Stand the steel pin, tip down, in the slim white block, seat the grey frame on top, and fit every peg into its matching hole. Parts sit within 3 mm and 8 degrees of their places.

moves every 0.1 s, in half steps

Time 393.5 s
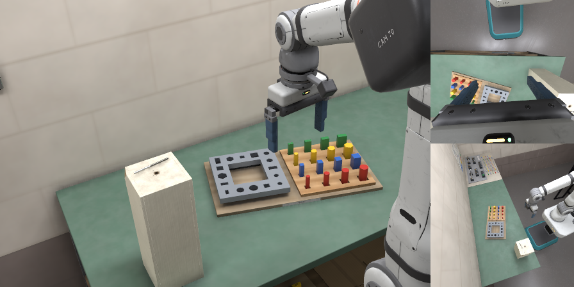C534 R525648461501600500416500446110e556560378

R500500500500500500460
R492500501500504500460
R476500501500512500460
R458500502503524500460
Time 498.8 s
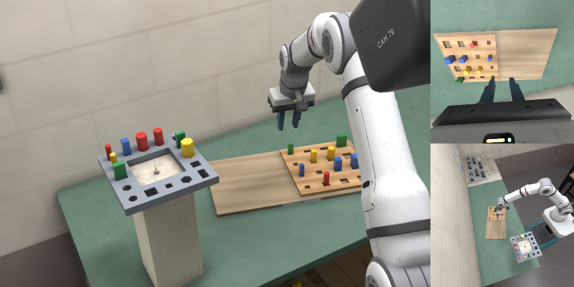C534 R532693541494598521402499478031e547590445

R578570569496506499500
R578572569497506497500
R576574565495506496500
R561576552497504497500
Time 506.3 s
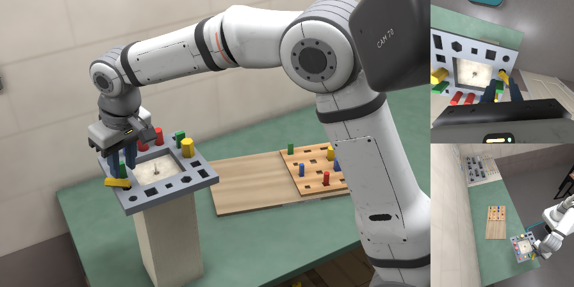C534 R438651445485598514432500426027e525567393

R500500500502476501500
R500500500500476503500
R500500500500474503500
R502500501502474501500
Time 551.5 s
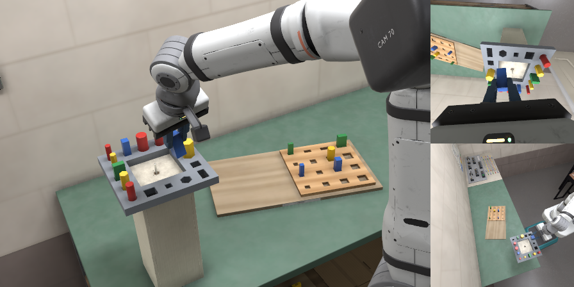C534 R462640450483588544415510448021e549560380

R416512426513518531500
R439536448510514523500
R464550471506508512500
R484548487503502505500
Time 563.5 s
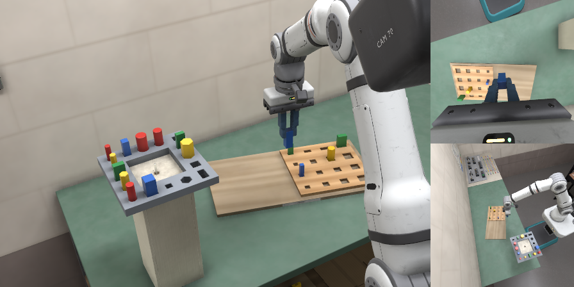C534 R525677509500600500404500471017e546578430

R416426426499492502500
R416426426499492502500
R414428428500492500500
R416426426500492500500
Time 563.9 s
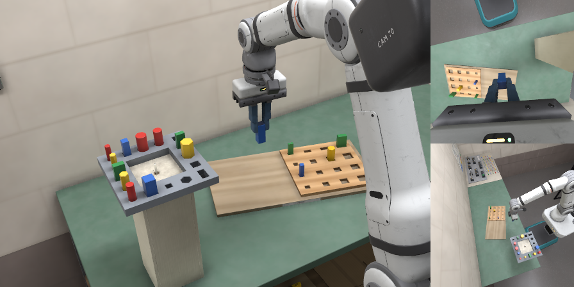C534 R506661492500600501406501465017e542569414

R416426426497492500500
R416428426497492500500
R413430427499492502500
R410434424499492502500
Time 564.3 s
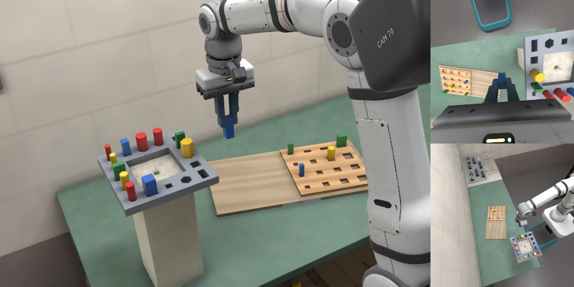C534 R488646476500600501408500460017e540565402

R408444420499492502500
R417478430499492502500
R441522449499494502500
R466548472
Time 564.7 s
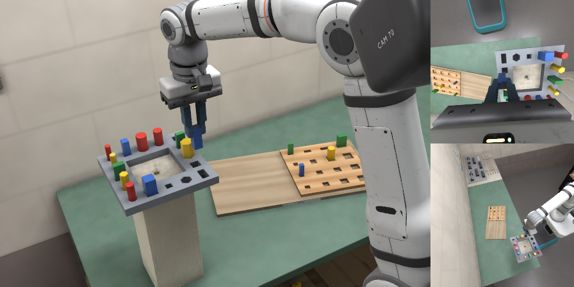C534 R474645462500600500411500455017e537565397

R485548490
R497532497
R500514500
hold
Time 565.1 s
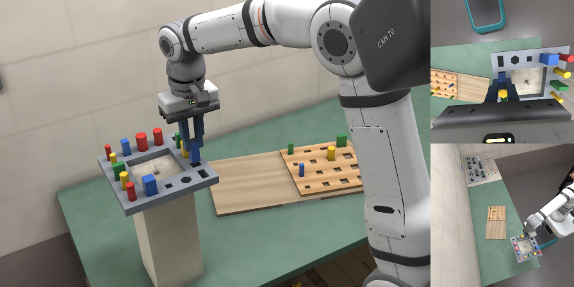C534 R473650462499600500411499455017e535565398

hold
hold
R502508501
R502518501500500497500
R500522503
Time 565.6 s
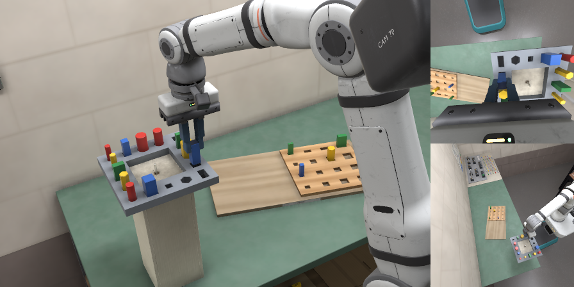C534 R473652462500600500411500455017e534566399

R499520502
R501516498
R501516498
hold
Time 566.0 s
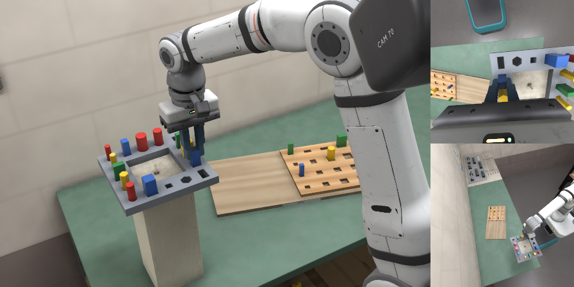C534 R473656462500600500411500455017e533566400

hold
hold
R500502500500500500523
hold
hold
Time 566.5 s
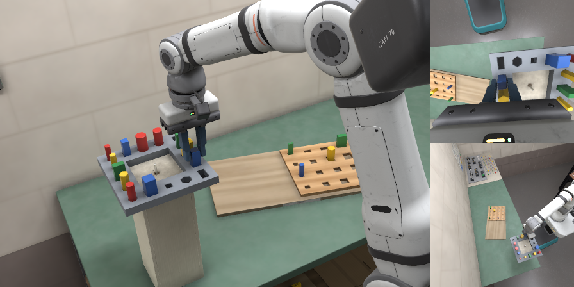C534 R473657462500600500411500455027e533566400

hold
hold
hold
R500488500
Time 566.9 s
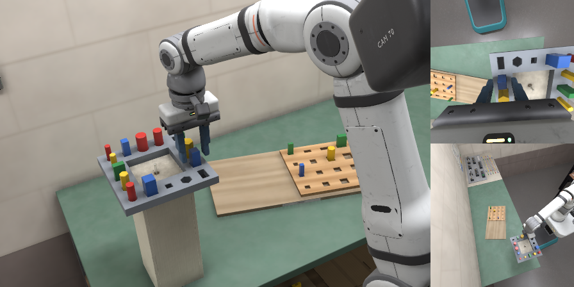C534 R473657462501600500411500455040e533566400

R500472500
R506458505
R514448514
R532460536504502501500
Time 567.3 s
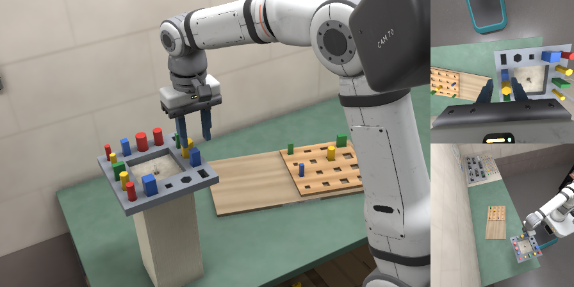C534 R475647465500600500411500455040e535565398

R561490565509506502500
R580518586509506502500
R586536593510506503500
R585548595510506503500
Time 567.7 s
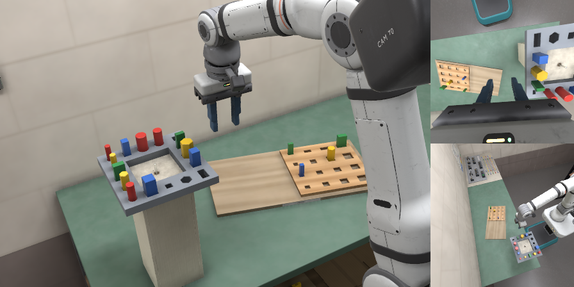C534 R491652483498600507409501460040e539566403

R585554589512508502500
R585558589512508502500
R583560591512506502500
R583560591512506502500
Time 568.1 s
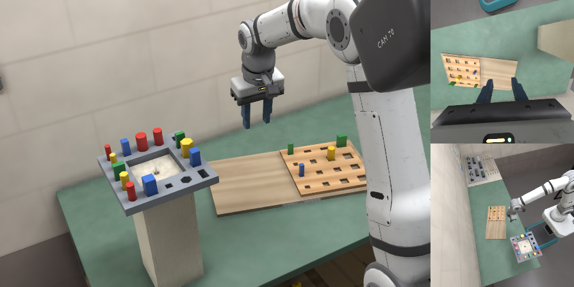C534 R509664503496599514407502464040e542569413

R583560591513506503500
R585560589513506503500
R585560589512508502500
R582560590510508503500
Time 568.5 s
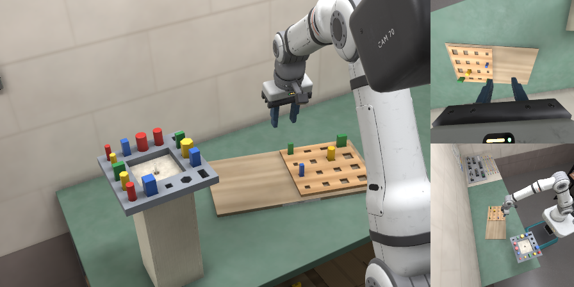C534 R527677522495597522405502470040e546576427

R582560590510506503500
R585558589513506503500
R583558591513508503500
R583558591512508502500
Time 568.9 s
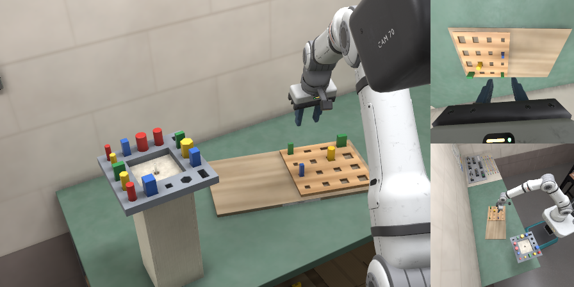C534 R545690542494595530403501475040e553586442

R583560591512506502500
R583560591513506503500
R585560589513508503500
R583560588512508502500
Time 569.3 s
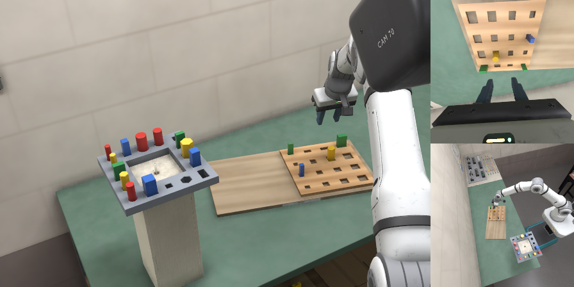C534 R563703562493593537402501480040e562602456

R582560590512506502500
R569564577510506503500
R550574556509504502500
R529570534
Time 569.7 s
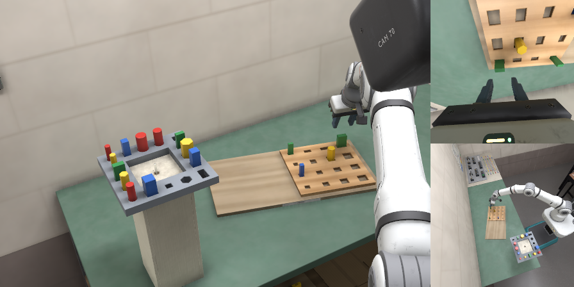C534 R576717576493590543401501483040e570623467

R511556514
R502534504
R499514502
hold
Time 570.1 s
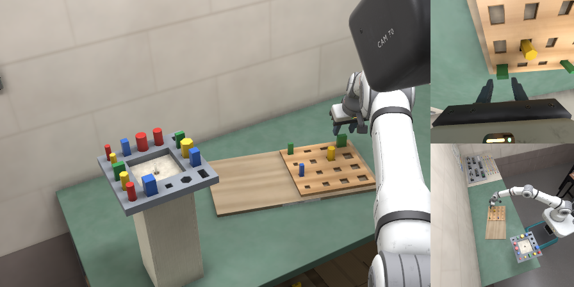C534 R577724578493590543401501483040e571630469

R498500499
hold
R498508499
R498522499500500503500
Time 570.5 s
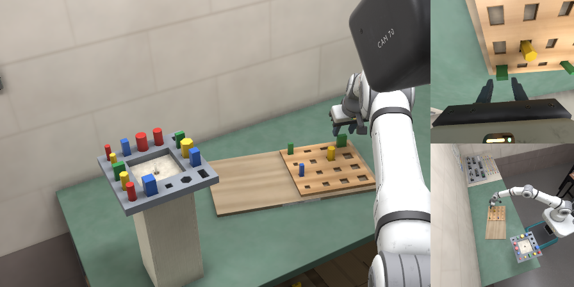C534 R576725577493590543401501483040e571630469

R497532500
R498532499
R498524499
hold
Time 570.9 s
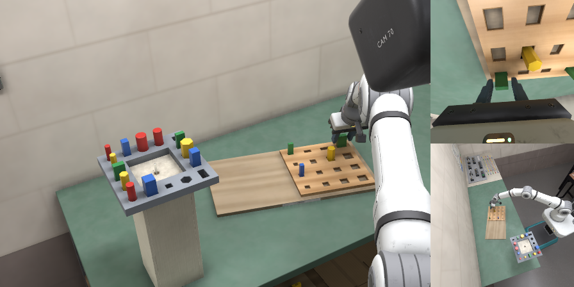C534 R576731577492590543401500483040e571634470

hold
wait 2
R500500500500500500478
hold
hold
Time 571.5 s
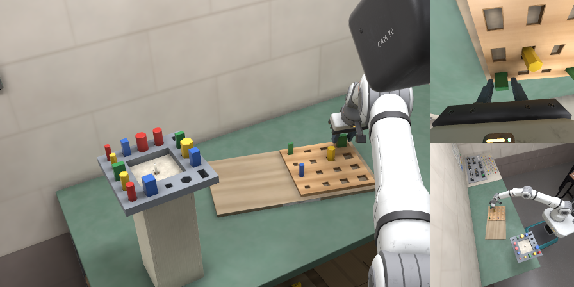C534 R576731577492590543401500483034e571634470

hold
hold
hold
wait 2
R500490500
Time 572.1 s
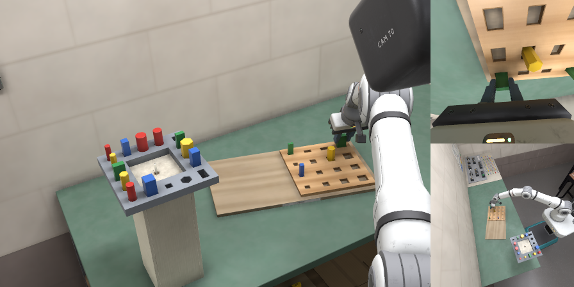C534 R576731577492590543401500483027e571634470

R500472500
R498448496500502500500
R495428491
R479420475500508500500
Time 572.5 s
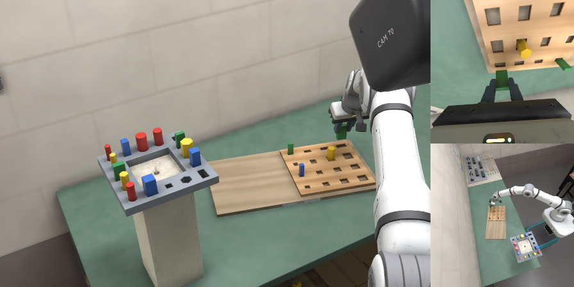C534 R575719576493590544401500485027e570627468

R456420449500516500500
R437424428500522500500
R430430415498526499500
R428438411497528500500
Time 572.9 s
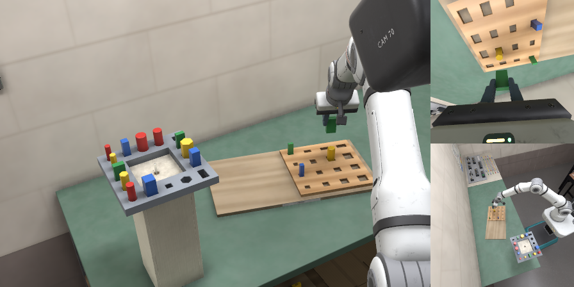C534 R562703560501590545400500502027e562603457

R425440411499528502500
R425438411499526502500
R425438411498526499500
R427438412498528499500
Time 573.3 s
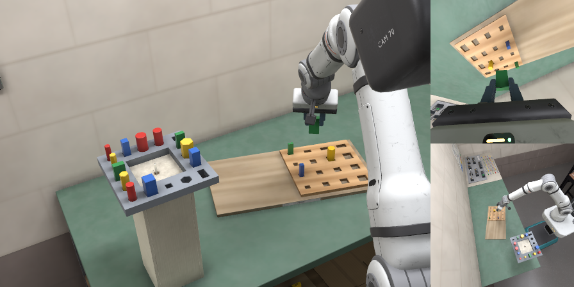C534 R546690540510589544402500522027e552586441

R425438411498528499500
R425438411497528500500
R425438411499528502500
R427438410500528500500
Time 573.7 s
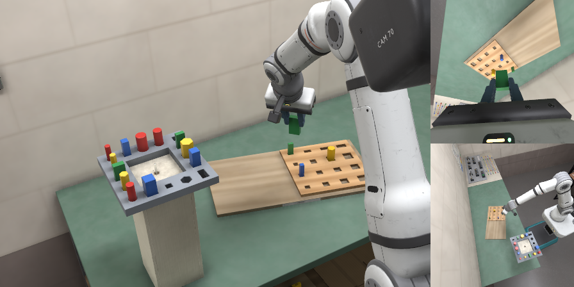C534 R530676521518590541409500541027e544574424

R427438410498528499500
R425438411497528500500
R425438411499528502500
R424438410500528500500
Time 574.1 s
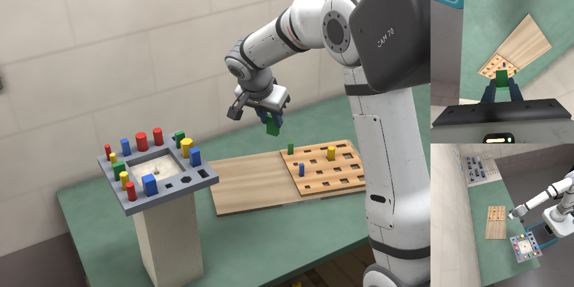C534 R515663501526589536419499559027e540568409

R425438408498528499500
R424438410497528500500
R424438410497528500500
R422440409497528500500
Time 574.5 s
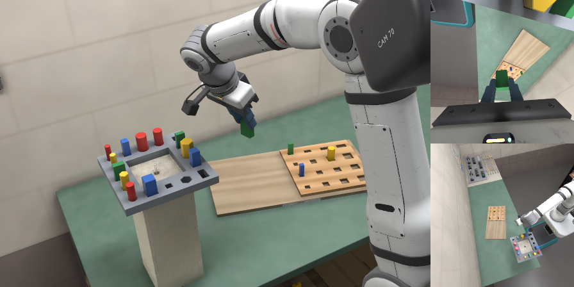C534 R499649481533590530433500574027e538565399

R421444407498528499500
R419452406498528499500
R417464402500528500500
R428492414499524502500
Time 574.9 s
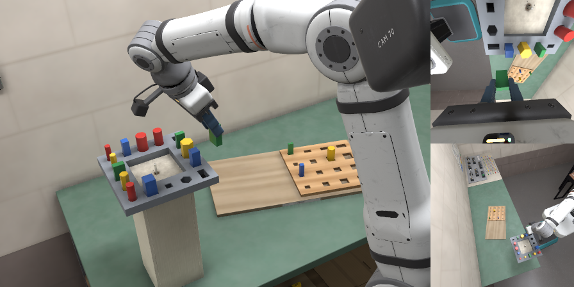C534 R482640460539589523449499586027e533565394

R448530437497518500500
R468550466497510500500
R484550487
R497532495500502500500
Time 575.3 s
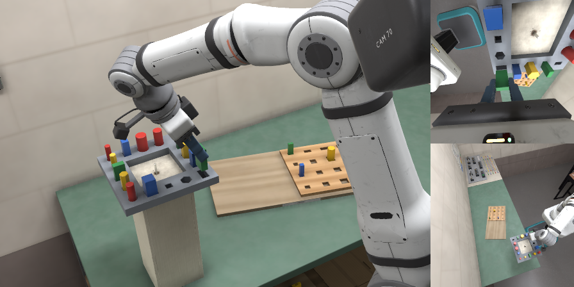C534 R477650453540590519455501589027e527566394

R501512498
R500502500
hold
hold
R500508500501500498500
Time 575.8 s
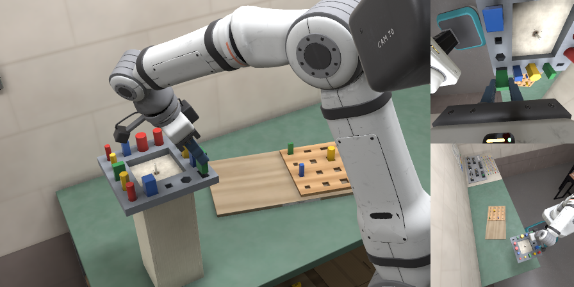C534 R477651453540589520456500590027e527567394

R502516501
R502520501501500498500
R500518500
R500518500
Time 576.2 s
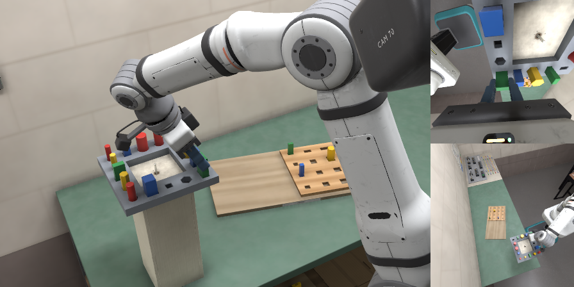C534 R477655453541589520455500590027e526567395

R500516500
R500510500
hold
hold
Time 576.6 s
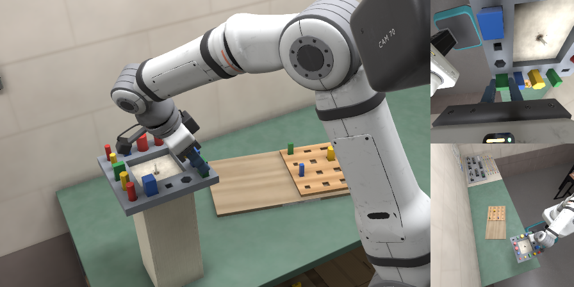C534 R477656454541589521456500590027e525568396

R500502500500500500510
R500502500500500500508
hold
hold
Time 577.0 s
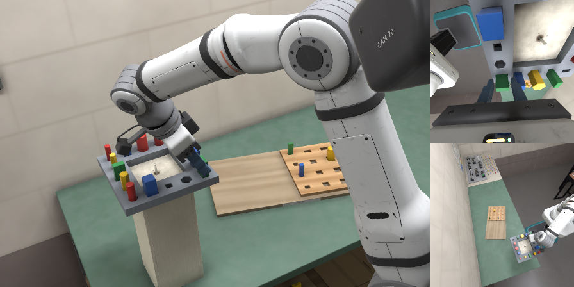C534 R477657454541589521456500590035e525568396

R500490500
R500474500
R503460500
R503452503500498500500
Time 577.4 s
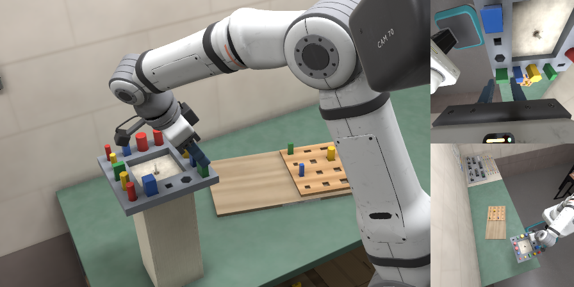C534 R477651454541589521455500589035e526567395

R515456517499494502500
R537468543496488502500
R560488572496480502500
R573508590495474503500
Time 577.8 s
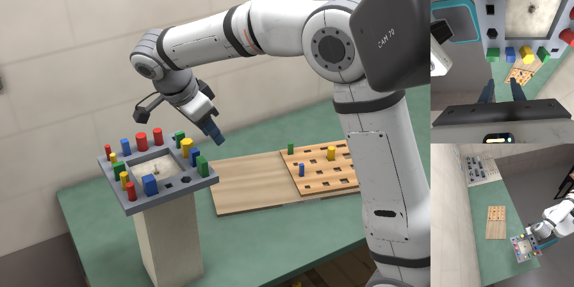C534 R486646465537590523445501584035e532565395

R580526596495470503500
R580542596495468503500
R578552591495468503500
R575560589495468503500
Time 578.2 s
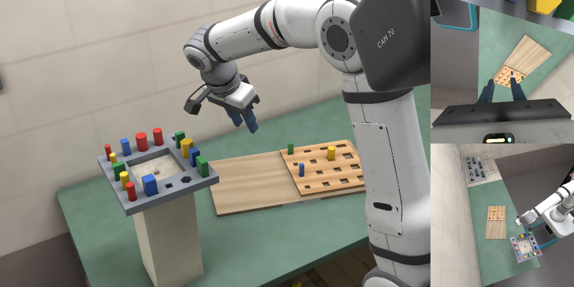C534 R503655486529592525427504569035e537565401

R573564588495470503500
R573566588495470503500
R572566589495468503500
R572566589495468503500
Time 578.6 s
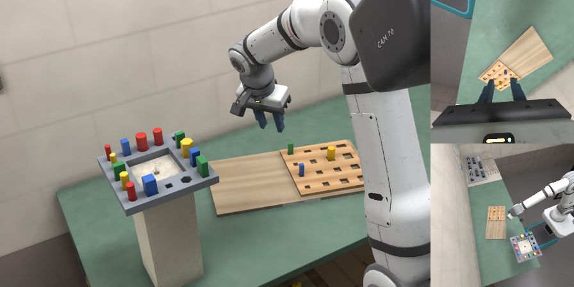C534 R518669505520594526413505550035e540569413

R573566588495470503500
R574566586495470503500
R573564588495468503500
R573566588495468503500
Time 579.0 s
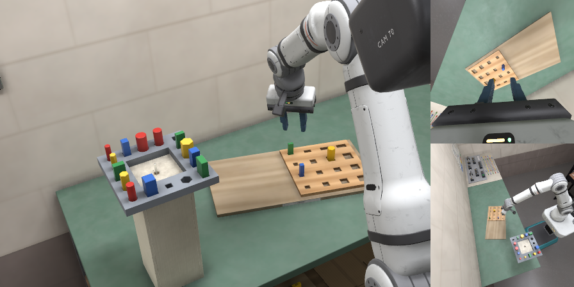C534 R534683524512596525404504528035e544577429

R573566588495470503500
R573566588495470503500
R573566588495468503500
R573568588495468503500
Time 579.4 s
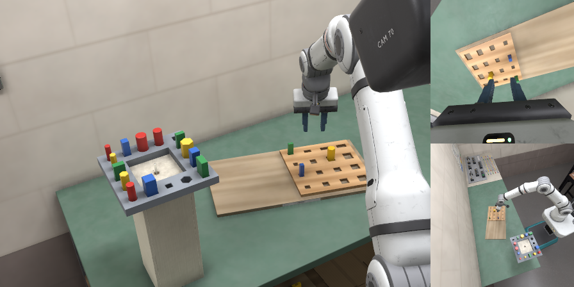C534 R550697543504598522400503505035e552592447

R573568585495470503500
R571570584493470505500
R560574569495474503500
R537582546499484502500
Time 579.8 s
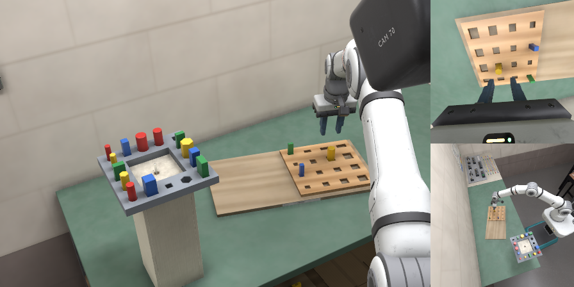C534 R564713560497599517401500485035e562614463

R517576524500492500500
R505558509
R502536501
R498514499
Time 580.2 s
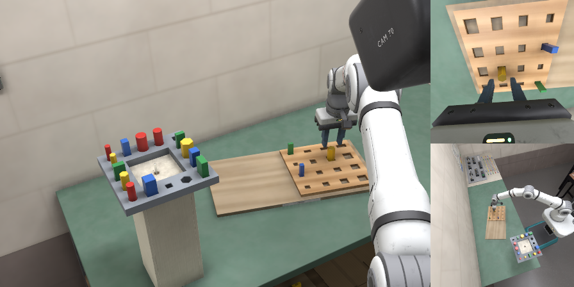C534 R565724561497599517401500483035e564625468

hold
hold
hold
R498514499
R500528497
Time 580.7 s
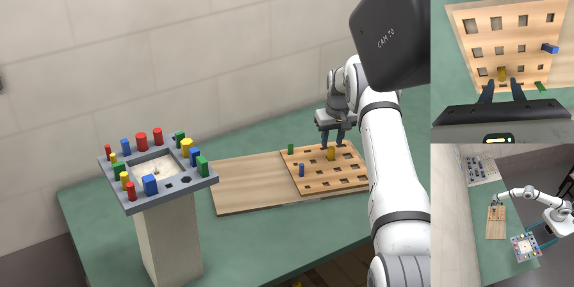C534 R565725561497598517401500483035e563625468

R501534498
R501528498
R501518498
hold
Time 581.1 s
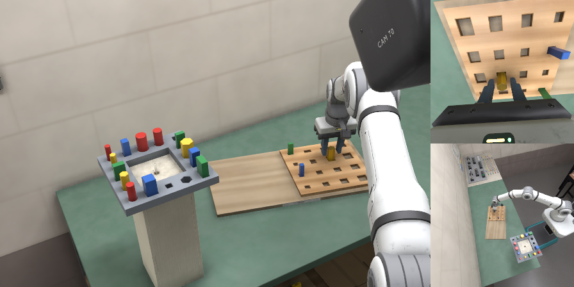C534 R565731561497599517401500483035e564629469

hold
hold
R500498500500500500475
hold
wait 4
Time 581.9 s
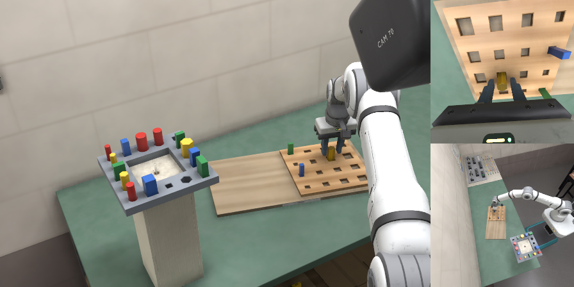C534 R565731561497598517401500483035e564629469

hold
hold
hold
hold
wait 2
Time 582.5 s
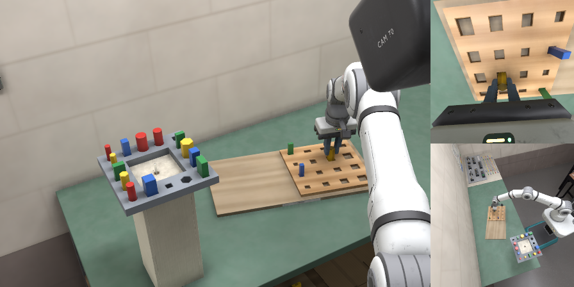C534 R565731561497598517401500483019e564629469

R500490500
R500472500
R498454499
R498440496
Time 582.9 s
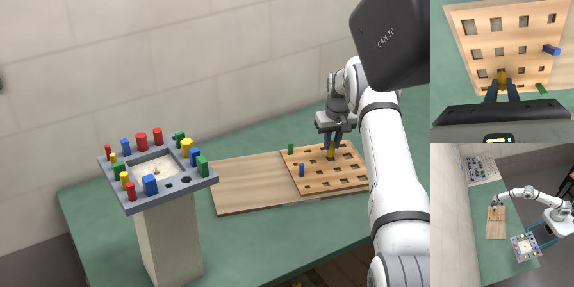C534 R565724561497598517401500483019e563625468

R489428488
R473418470500498500500
R455416448500496500500
R439420430500494500500
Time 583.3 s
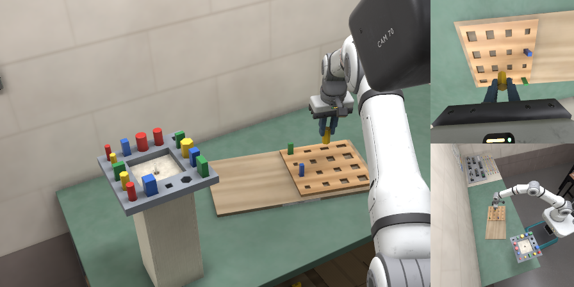C534 R558707553497598518402500482019e560610461

R429428419498492499500
R426430414498492499500
R424430415499494502500
R424430415499494502500
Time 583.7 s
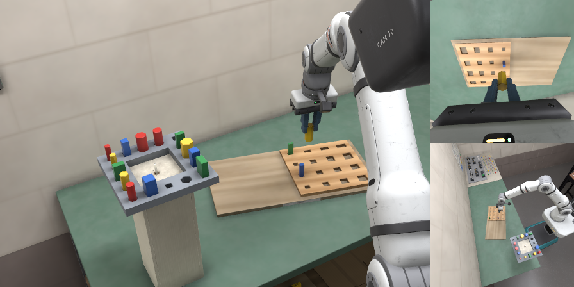C534 R542691534496598518403500477019e553590445

R424432415497492500500
R424432415497492500500
R424430415499494502500
R426430414500494500500
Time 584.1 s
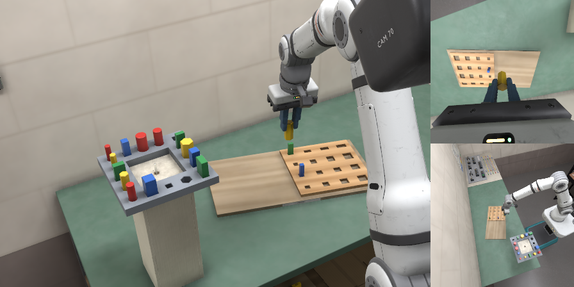C534 R526677516495598517404500472019e547576428

R424430415498494499500
R424430415497492500500
R424430415499492502500
R424430415499494502500
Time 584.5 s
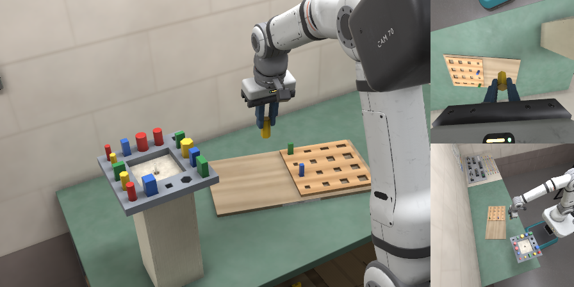C534 R510661497494598517406501467019e545567410

R424430415500494500500
R423430417498492499500
R424432415497492500500
R423436414499494502500
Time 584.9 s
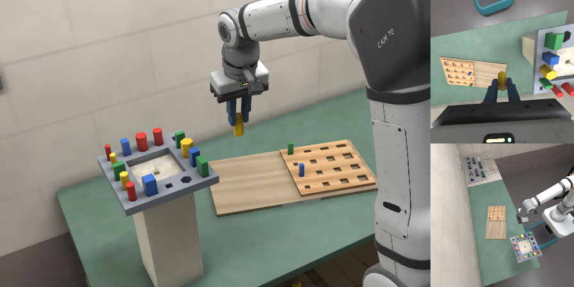C534 R494647479494598517408501462019e545563395

R420446412499494502500
R415456408499492502500
R414472407497492500500
R415488405497494500500
